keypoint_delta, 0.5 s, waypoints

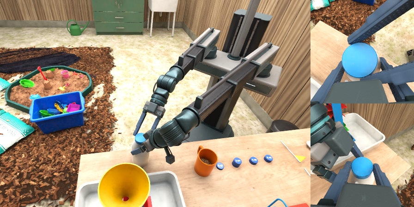R -14 577 468, -38 58 -72, -88 -1 47, 47. L -15 637 462, -41 83 37, 68 0 74, 72. Camera 1542, 4 65 76, 100 -7 0

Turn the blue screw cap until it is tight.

R499500500515502493489502507 L500500501493499492506499506
